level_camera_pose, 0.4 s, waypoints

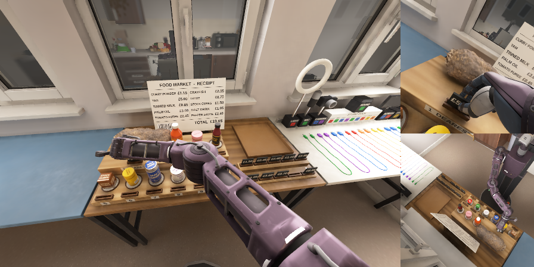R -308 473 398, -22 97 6, -10 -8 99, 8, tips 13 28 105, 21 48 106, 4 48 106, -8 36 47, -18 35 43. Base. Head -8 40. Camera 611, 0 65 76, 100 0 0
R423618349478597506490492599008t500500500i500500500m500500500r500500500l500500500 B500500500 E500500

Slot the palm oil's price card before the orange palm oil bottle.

R436608348478597506490492599020t500495500i499508500m501508499r500498505l500498505
